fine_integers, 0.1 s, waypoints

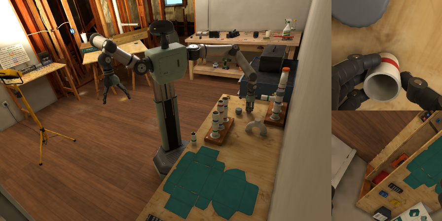R 404 -497 545, 16 -1 -99, 14 99 1, 126, tips 0 -75 145, 23 74 147, 0 74 147, -23 74 147. L 396 597 45, -1 1 -100, -76 65 1, 35, tips 0 23 144, 23 -16 144, 0 -30 147, -23 -20 145. Base. Camera 1491 -581 1102, -79 28 -55, 41 90 -13
40423,-49652,54456,2072,29703,-47,12610,0,-7533,14508,2303,7365,14673,0,7366,14673,-2303,7366,14673,39587,59736,4532,13210,-28464,-138,3492,0,2284,14376,2303,-1555,14410,0,-2978,14743,-2303,-1994,14521,0,0,0

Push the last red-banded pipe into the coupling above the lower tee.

40406,-49666,54465,2100,29757,-24,12610,0,-7529,14510,2303,7361,14675,0,7361,14675,-2303,7360,14675,39718,56726,10929,13167,-28571,-73,2066,0,146,13572,2303,-1166,14278,0,-550,14046,-2303,-1096,14220,25,-31,0
